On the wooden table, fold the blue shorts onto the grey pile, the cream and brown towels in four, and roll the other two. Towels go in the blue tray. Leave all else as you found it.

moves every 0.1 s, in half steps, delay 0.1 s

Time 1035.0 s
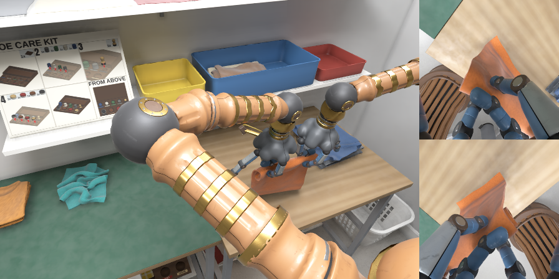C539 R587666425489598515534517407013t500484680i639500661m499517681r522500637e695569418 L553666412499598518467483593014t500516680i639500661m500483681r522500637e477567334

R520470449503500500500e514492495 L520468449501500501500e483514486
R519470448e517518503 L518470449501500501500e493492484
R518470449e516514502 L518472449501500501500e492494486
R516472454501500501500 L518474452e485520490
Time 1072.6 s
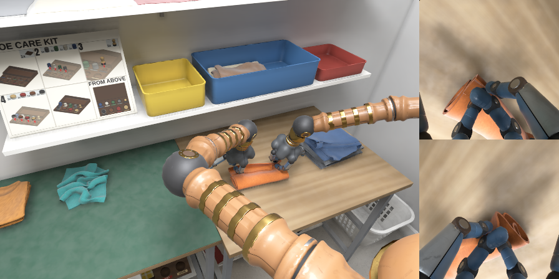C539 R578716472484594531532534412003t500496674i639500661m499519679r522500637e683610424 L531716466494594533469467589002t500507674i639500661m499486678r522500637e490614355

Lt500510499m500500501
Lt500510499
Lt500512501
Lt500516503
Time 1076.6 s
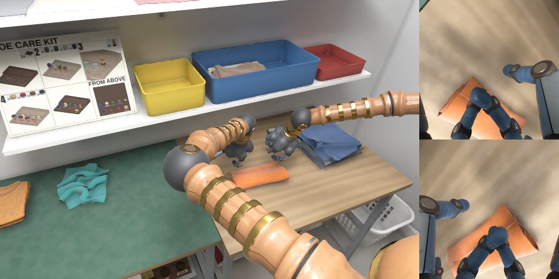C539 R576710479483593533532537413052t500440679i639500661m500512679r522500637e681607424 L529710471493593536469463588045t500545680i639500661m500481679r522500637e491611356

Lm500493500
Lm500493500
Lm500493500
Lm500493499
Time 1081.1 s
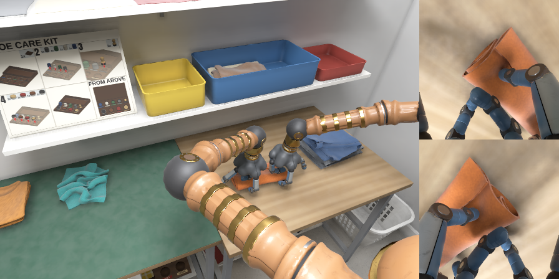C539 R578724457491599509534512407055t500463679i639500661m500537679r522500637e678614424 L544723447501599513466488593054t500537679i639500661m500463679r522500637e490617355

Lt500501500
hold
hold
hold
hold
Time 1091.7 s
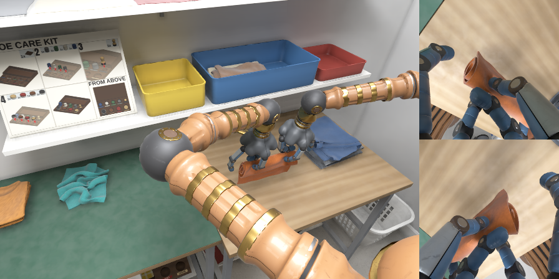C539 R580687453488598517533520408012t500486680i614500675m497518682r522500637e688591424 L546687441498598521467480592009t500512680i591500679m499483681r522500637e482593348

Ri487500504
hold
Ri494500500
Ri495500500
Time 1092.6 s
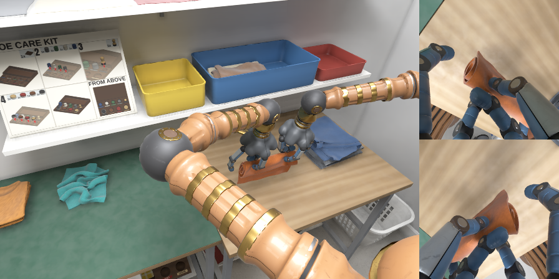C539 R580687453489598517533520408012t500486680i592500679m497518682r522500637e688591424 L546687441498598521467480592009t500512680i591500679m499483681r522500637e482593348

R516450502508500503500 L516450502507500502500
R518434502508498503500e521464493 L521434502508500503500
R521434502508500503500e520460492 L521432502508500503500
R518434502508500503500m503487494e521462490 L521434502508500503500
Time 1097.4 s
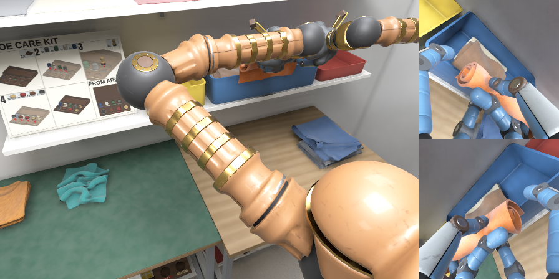C539 R578592489465547581516588455011t500486681i590500679m498516681r522500637e707562436 L544592477474547584484412545008t500512680i590500679m500485681r522500637e473561363

hold
hold
R499502501
L499502504
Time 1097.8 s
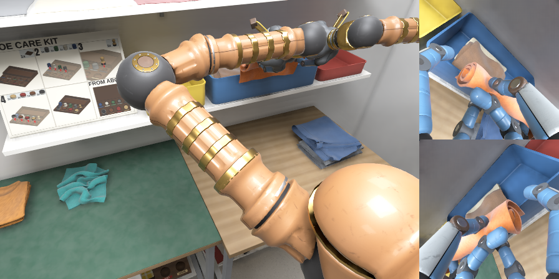C539 R578592488465547581516588456011t500486681i590500679m498516681r522500637e707562436 L545592476474547584484412544008t500512680i590500679m500485681r522500637e473561364

hold
hold
hold
hold
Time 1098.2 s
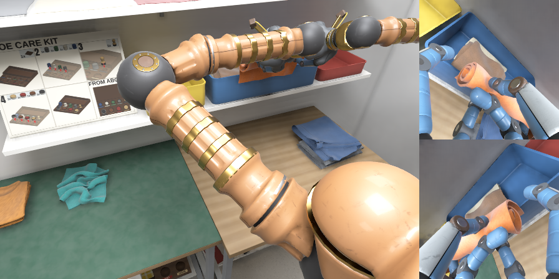C539 R578592489465547581516588456011t500486681i590500679m498516681r522500637e707563437 L545592477474547584484412545008t500512680i590500679m500485681r522500637e473561364

hold
hold
hold
hold
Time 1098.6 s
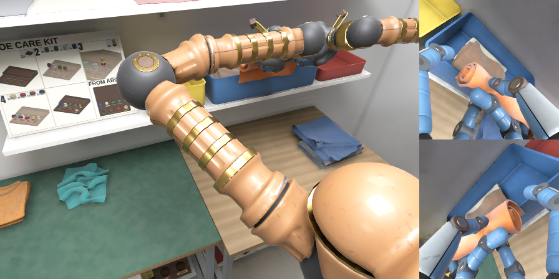C539 R578592489465547581516588456011t500486681i590500679m498516681r522500637e707563437 L545592477474547584484412545008t500512680i590500679m500485681r522500637e473561364

hold
hold
R494498511504500501500 L494498511504500501500
R487496527510500504500 L487496527510500504500
R484498535513500504500 L483498534511500503500
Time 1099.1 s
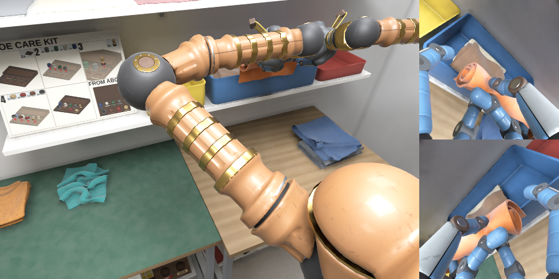C539 R577592491464545582516589458011t500486681i590500679m498516681r522500637e706563437 L544592479474545585485411543008t500512680i590500679m500485681r522500637e473561364

R485498534511500503500 L484498532511500503500
R485496531511500503500 L485496531513502504500
R487496530513500504500 L486494528513502504500
R486496528513500504500 L484494530513500504500
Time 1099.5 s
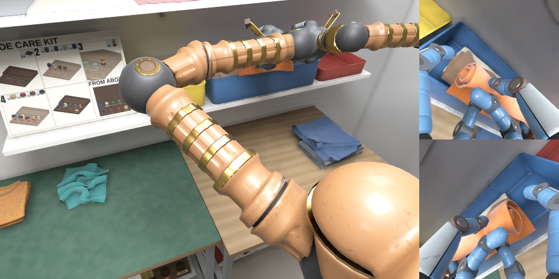C539 R573591499463537585513593465011t500486681i590500679m498516681r522500637e704566439 L540591487473537589488407535008t500512680i590500679m499485680r522500637e473564366

R485496531511502506500 L485498531511500503500
R487504535510502504500 L485504534510500502500
R487508538 L484508538507500502500
R487508538506498503500 L484510538506500503500
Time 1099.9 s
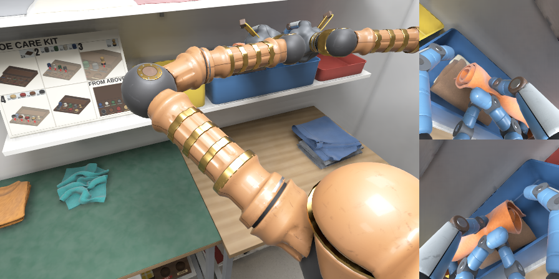C539 R570592508463530588510595472011t500486681i590500679m498516681r522500637e701571441 L537591495472530591490405528008t500512680i590500679m499485680r522500637e473568368

R488510537 L487510535
R490512532497500500500 L488510531499500499500
R488512528490500496500 L488512528490500496500e510504513
R487512527486500494500 L488514528486500494500e513498513
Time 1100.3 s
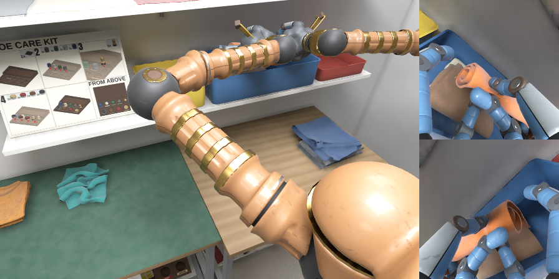C539 R567595516463531587510595471011t500486681i590500679m498516681r522500637e698574443 L533595504472531591490405529008t500512680i590500679m499485680r522500637e474572371

R490512530486500494500 L488512528486502494500
R490518530483500494500 L488516528482500493500
R490520530479500493500 L488520531479500493500
R490520530476500493500e463490505 L488520531477500491500
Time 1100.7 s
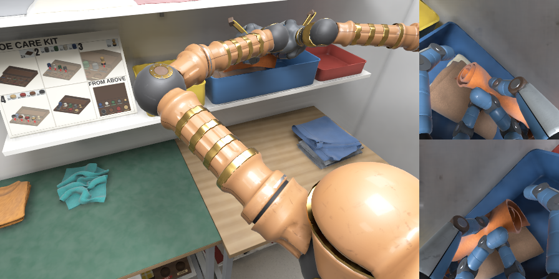C539 R564599523465544583515590459011t500486681i590500679m498516681r522500637e693573444 L531599511474544586485410542008t500512680i590500679m500485681r522500637e477571373

R488520528479500493500 L488520528477500491500
R488520528486500494500 L490520527484500496500
R490520527492500497500 L490522527493500498500
R491522528496500499500 L490524527496500499500
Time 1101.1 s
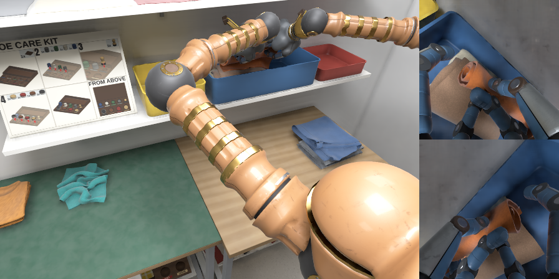C539 R562605531467557576519582447011t500487680i590500679m498517682r522500637e685571445 L528605518477557579481418554008t500511679i590500679m500484681r522500637e482571378

R491522525497500500500 L491522525
R494512514 L493512515499500499500
R499500501500500500500
hold
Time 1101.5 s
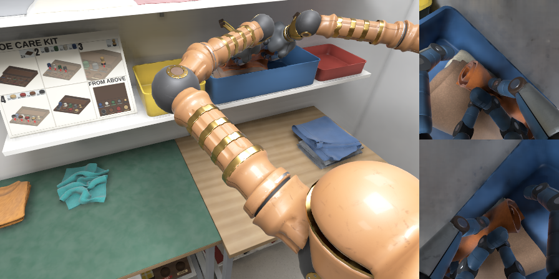C539 R560609536467559574520581445011t500487680i590500679m498517682r522500637e681575447 L526609524478559577480419556008t500511679i590500679m500484681r522500637e484575381

hold
hold
hold
R500500500
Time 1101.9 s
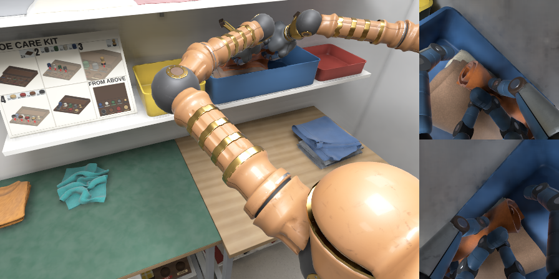C539 R560609535467558574520581445011t500487680i590500679m498517682r522500637e681575447 L526609523477559578480419555008t500511679i590500679m500484681r522500637e484575381

R500500500
hold
hold
R499504504499500499500 L497502503
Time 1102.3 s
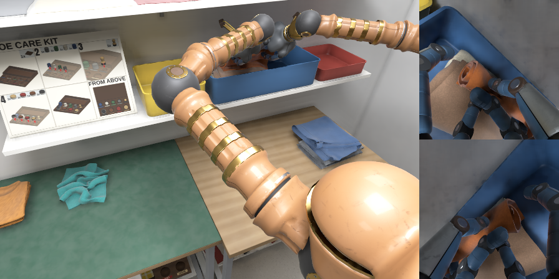C539 R560609536467559574520581445011t500487680i590500679m498517682r522500637e681575447 L526609523477559578480419555008t500511679i590500679m500484681r522500637e484575381

R496510513496500499500 L494510511497500500500
R493514515496500499500 L494516517496500499500
R493514515496500499500 L494514517496500499500
R494514514496500499500 L494512514496500499500e517508514
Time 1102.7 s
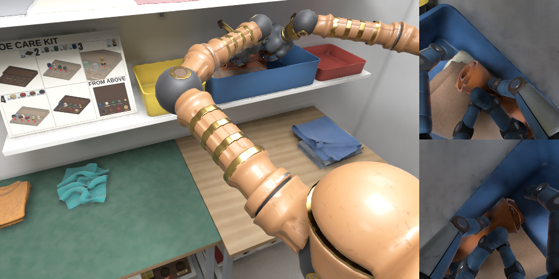C539 R559612539468561573521579443011t500487680i590500679m498517682r522500637e679576447 L525612527478561576479421557008t500511679i590500679m500484681r522500637e486576383

R494512514496500499500 L496512513496500499500
R494512514496500499500 L493512513496500499500
R494514514496500499500 L493516513494500497500
R494516514494500497500 L493516515494500497500
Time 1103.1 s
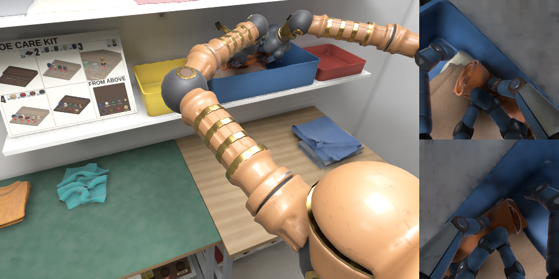C539 R557616543469564570522577440010t500487680i590500679m498518682r522500637e674578448 L524615530479564574478423560008t500511679i590500679m500484681r522500637e489578386

R494516514494500497500 L496516516494500497500
R497510508 L497510506
hold
hold
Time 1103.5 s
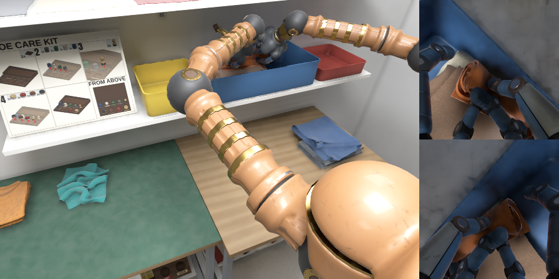C539 R556619546470567568523574437010t500487680i590500679m498518682r522500637e670580449 L523619533480567572477426563007t500511679i590500679m500484681r522500637e492580388

L500496497
hold
hold
Lt500503499m500497499
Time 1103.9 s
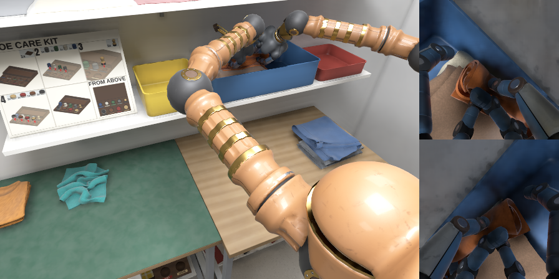C539 R556619546470567568523575437010t500487680i590500679m498518682r522500637e671580449 L523619533480567572477426563007t500511679i590500679m500484681r522500637e491580388

Lt500509500m500493501
Lt500509500m500493501
Lt500509499m501493500
Lt500509499m501493500
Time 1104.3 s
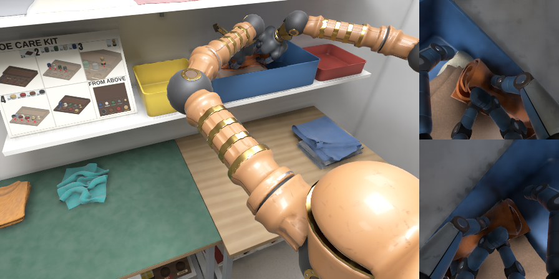C539 R556619546470567568523574437010t500487680i590500679m498518682r522500637e671580449 L523619533480567572477426563021t500519679i590500679m499478681r522500637e491580388

Lt500509498m501493500
Lt500512500m500495499
Lt500515501m500498499
Lt500513502m500499499
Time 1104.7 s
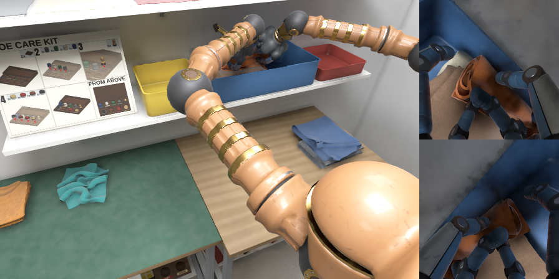C539 R556619546470567568523574437010t500487680i590500679m498518682r522500637e671580449 L523619533480567572477426563039t500532677i590500679m499474680r522500637e492580388

hold
Lm501499500
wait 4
L499498496
hold
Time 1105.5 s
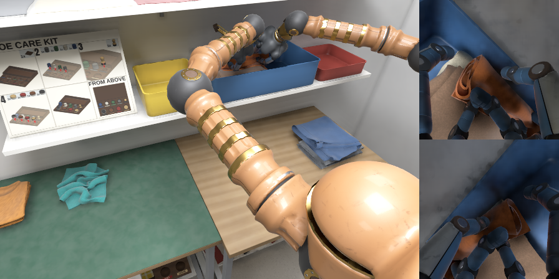C539 R556619546470567568523574437010t500487680i590500679m498518682r522500637e671580449 L523619533480567572477426563049t500542679i590500679m500474679r522500637e492580388

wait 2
Rt500491500m502507501
hold
Rt500491499m502507500
Rt500491499m501507500
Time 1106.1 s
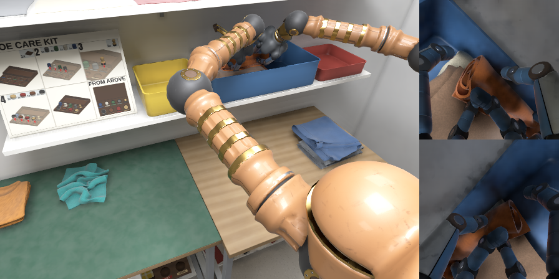C539 R556619546470567568523574437022t500481680i590500679m499522683r522500637e671580449 L523619533480567572477426563049t500542679i590500679m500474679r522500637e491580388

Rt500491498m500507500
Rt500490498
Rt500487500m500502499
Rt500488501m500500498
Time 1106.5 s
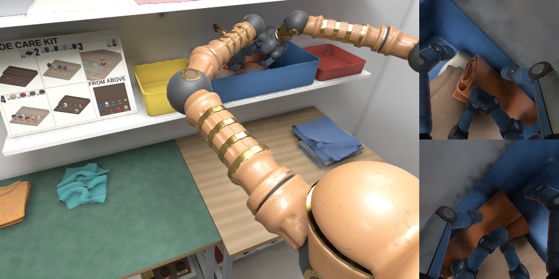C539 R556619546470567568523574437040t500470678i590500679m500529682r522500637e671580449 L523619533480567572477426563049t500542679i590500679m500474679r522500637e491580388

Rm500499497
Rm500498497
hold
hold
hold
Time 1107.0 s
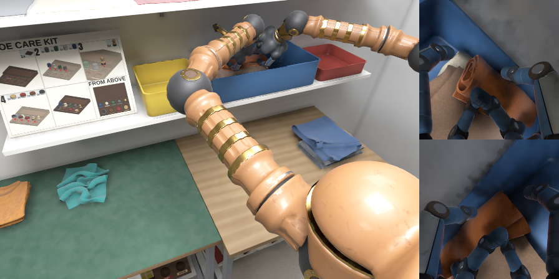C539 R556619546470567568523574437049t500458679i590500679m500527678r522500637e671580449 L523619533480567572477426563049t500542679i590500679m500474679r522500637e491580388

hold
Re489498500
R501496496
L501496496
hold
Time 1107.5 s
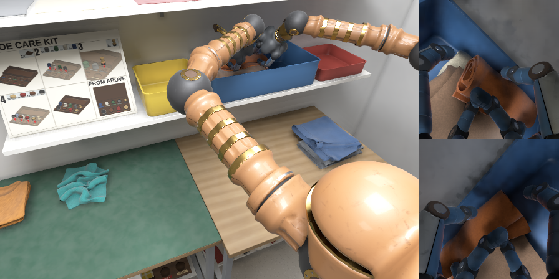C539 R557619546470567568523575437049t500458679i590500679m500527678r522500637e671579449 L523619533480567572477426563049t500542679i590500679m500474679r522500637e491580388

hold
hold
R502494490 L503496492
R503492483501500501500 L504494484501500501500
R506490480 L506492480
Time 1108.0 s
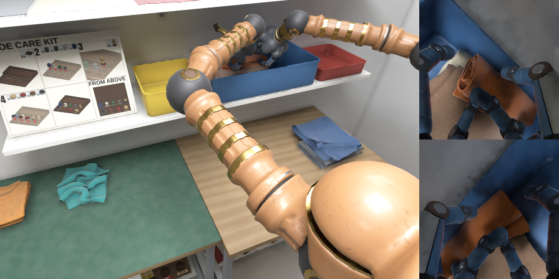C539 R557618545470566568523575437049t500458679i590500679m500527678r522500637e671579449 L523618532480567572477426563049t500542679i590500679m500474679r522500637e491580388

R507490482503500500500 L506490480504500501500
R506484480504500501500 L506482480507500502500
R507478479508500503500 L505478479507500502500e492490491
R506474477508500503500 L506474477508500503500
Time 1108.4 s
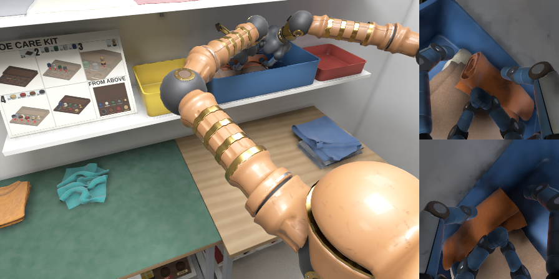C539 R558615541469564570522577440049t500458679i590500679m500527678r522500637e675577448 L525615529479564574478423560049t500542679i590500679m500473679r522500637e488579385

R509474477508500503500 L507472476507500504500
R507476476506500503500 L509476477504500501500
R507480476504500501500 L509480477503500500500
R509482477 L507482476504500501500
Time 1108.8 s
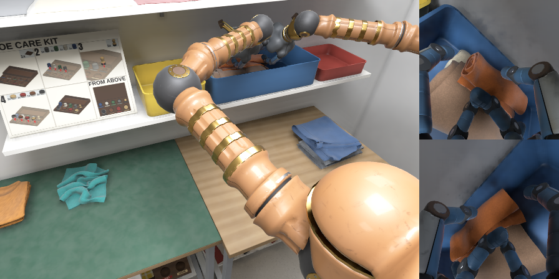C539 R560610536468559574520581444049t500458679i590500679m500527678r522500637e680575447 L526610524478560577480420556049t500542679i590500679m500473679r522500637e485575382

R507480476503500500500 L506480477
R506478475 L507480476503500500500
R507480476501500501500 L509480475503500500500
R509482477503500503500 L507480476503500503500
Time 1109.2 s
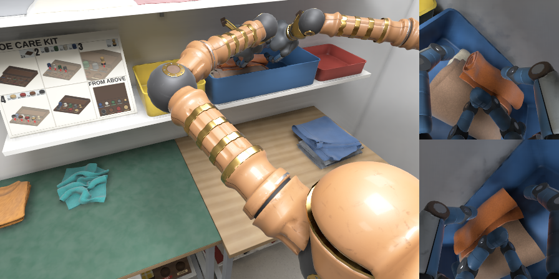C539 R561606532467558575520582446049t500458679i590500679m500527678r522500637e683573446 L528606519477557579480418554049t500542679i590500679m500473679r522500637e483573379

R507482479504500501500e506492497 L507482479
R503488486e499492499 L506488486
R502494493 L502494493501500499500
hold
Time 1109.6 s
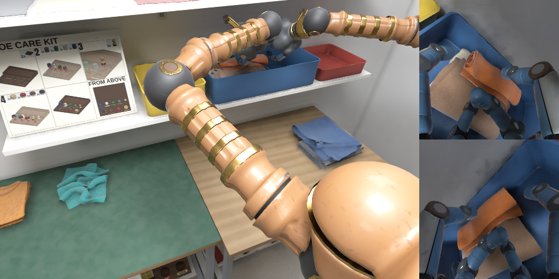C539 R563603528467556576519583448049t500458679i590500679m500527678r522500637e686570445 L529603516477556580481417553049t500542679i590500679m500473679r522500637e481570377

hold
R506488483508500503500 L504488484510500504500
R510476468518500507500 L510478468518500507500
R515472461521500507500 L513472459521500507500
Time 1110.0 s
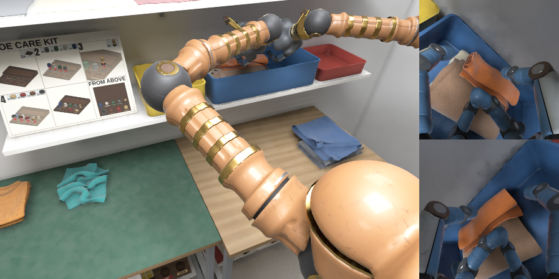C539 R563602527466552579517586451049t500458679i590500679m500527678r522500637e688570445 L529602514476551582482414548049t500542679i590500679m500473679r522500637e480570376

R513474462521500507500 L515472461521500507500e486494483
R510478465518500507500 L512478466518500507500e490496487
R510482468517500506500 L512484469514500506500
R509484469516500504500 L510484468516500504500
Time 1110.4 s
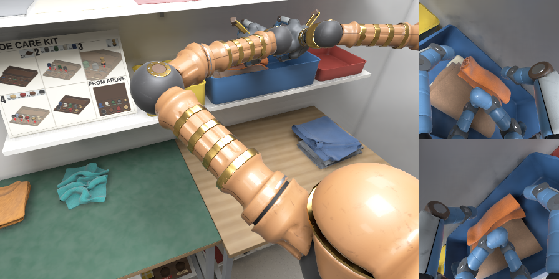C539 R566596519463537585512593465049t500458679i590500679m500527678r522500637e695571443 L533596506473537589488407535049t500542679i590500679m500473679r522500637e476569371

R510484465513500504500 L512482466514500506500
R513484459 L512484461506500503500
R515486458500500500500e510484493 L516486456
R513486456496500499500 L515486455496500499500
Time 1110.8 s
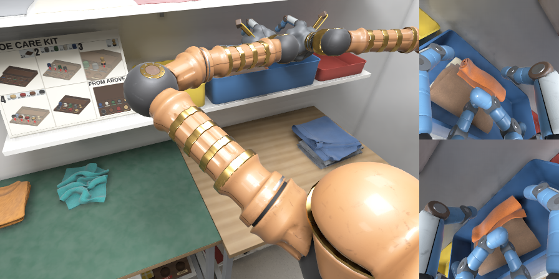C539 R569592511462530588510595472049t500458679i590500679m500527678r522500637e699571442 L535592499473530591490405528049t500542679i590500679m500473679r522500637e474568368

R515488455494500497500 L515488455494500497500
R516494451490500496500 L516492451492500497500
R518498446486500494500 L519498448484500496500
R520498444486500494500 L520500444483500494500e496514501
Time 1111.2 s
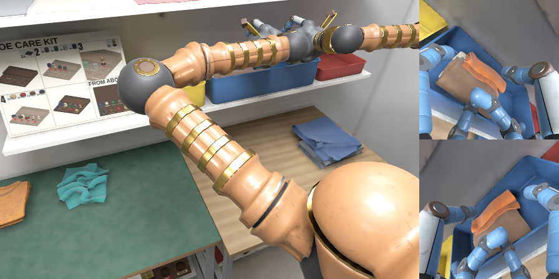C539 R573591501463536586512593466049t500458679i590500679m500527678r522500637e702566439 L539591488474535590488407533050t500542679i590500679m500473679r522500637e472564365

R520498444483502494500 L520500444483500494500e494526506
R518498444483502494500e503514503 L519500445483498494500e497508503
R516500448485500493500e501528510 L516498448484498496500
R510502468490500496500 L513500468
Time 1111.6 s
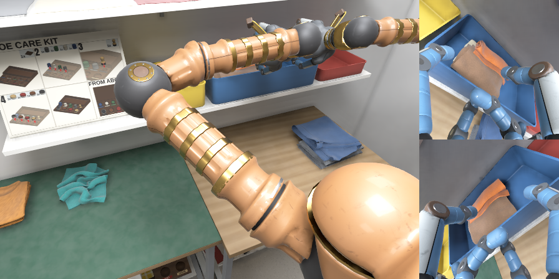C539 R577591488465547581516588456050t500458679i590500679m500527678r522500637e705564438 L543591476475547585484412544050t500542679i590500679m500473679r522500637e471566364

L506500489496500499500
R500498497 L500500497
hold
R502502493499500499500 L502502493
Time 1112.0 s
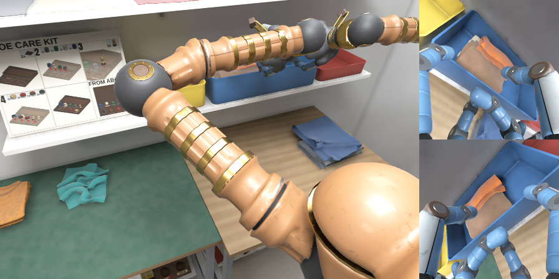C539 R578592486466550580517587453050t500458679i590500679m500527678r522500637e705565438 L544592474476550583483413547050t500542679i590500679m500473679r522500637e471565364

R509516475489500497500 L509516475489500497500
R516534454479500493500 L516534454479500493500
R519542445475500491500 L520540444475500491500
R518542444475500491500 L518542444475500491500
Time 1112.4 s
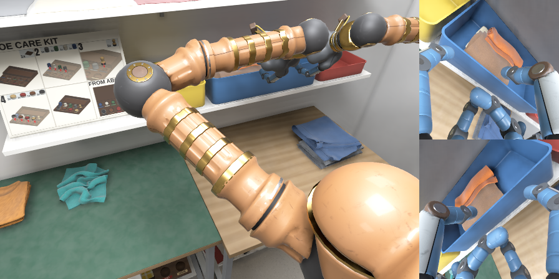C539 R580598479468559574520581444050t500458679i590500679m500527678r522500637e706565438 L547597467478559578480419556050t500542679i590500679m500473679r522500637e471565364

R518542444473500490500 L519544445473500490500
R516546448473500490500 L518546449473500490500
R512560463477500491500 L513558465476500493500e498522510
R507574479479500493500 L507574479480500494500e498532513
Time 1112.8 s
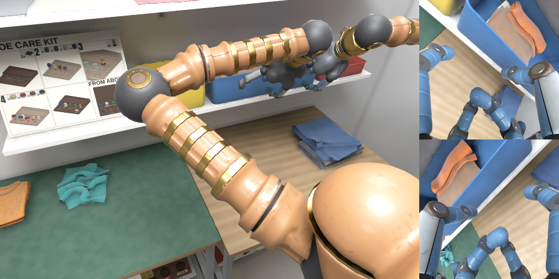C539 R584609468472574561525567430050t500458679i590500679m500527678r522500637e706567438 L551608455483574565475433570050t500542679i590500679m500473679r522500637e470569365

R504580484479500493500 L504580484480500494500e497542514
R504580484482500493500 L504582484480500494500e497546514
R504580484482500493500 L504580484482500493500e498548513
R504580482482500493500e493540513 L506578483482500493500e496550510
